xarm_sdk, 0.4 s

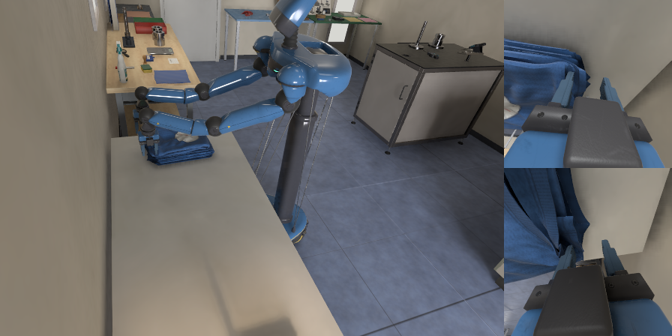R 755 -169 86, 9 1 -100, 98 18 9, 51. L 715 45 85, 4 -11 -99, 98 18 2, 52. Base. Camera 613 1476 1061, -24 -76 -60, -97 23 10
right.set_servo_cartesian([755.2, -169.2, 85.7, 174.8, 0.5, 100.3])
right.set_gripper_position(464)
left.set_servo_cartesian([715.3, 44.6, 84.8, 179.0, 6.7, 100.2])
left.set_gripper_position(468)
base.move(0.0, 0.0, 0.0)

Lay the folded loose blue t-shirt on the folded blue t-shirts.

right.set_servo_cartesian([753.7, -169.7, 105.2, 170.8, 0.7, 100.7])
left.set_servo_cartesian([713.6, 44.0, 103.6, 174.2, 6.1, 100.1])
left.set_gripper_position(467)
base.move(0.1, 0.0, 0.0)
